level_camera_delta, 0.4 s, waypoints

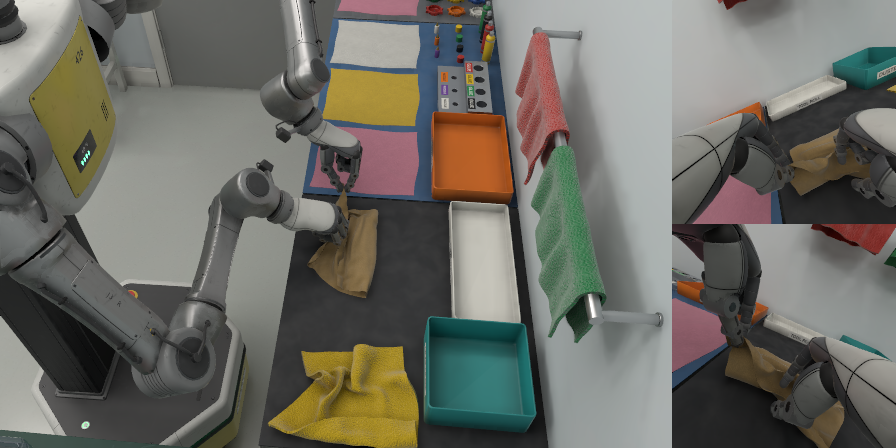R -13 1014 821, 24 95 19, 96 -21 -17, 12, tips 15 31 135, 16 70 135, 7 47 77, -11 43 71. L 12 964 912, 5 97 -25, -100 7 5, 0, tips 18 -45 133, 18 -58 135, 7 -49 68, -11 -47 60. Base. Camera 1036, 0 77 64, 100 0 0

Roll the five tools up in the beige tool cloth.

R494494503495507489502t500498499i500503500m500500503r500500501 L499500500501500500500t501485494i503518493m500501501r500501501 B500499499
